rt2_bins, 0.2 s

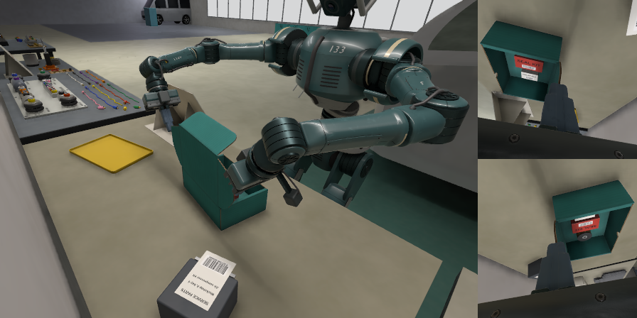R 575 -203 198, 0 56 -83, -100 1 0, 0. L 578 199 197, 0 -56 -83, 100 0 0, 0. Base. Camera 857 576 554, -51 -69 -51, -82 58 3

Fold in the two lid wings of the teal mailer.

0 122 130 126 128 128 128 254 122 127 126 128 128 128 255 128 128 128
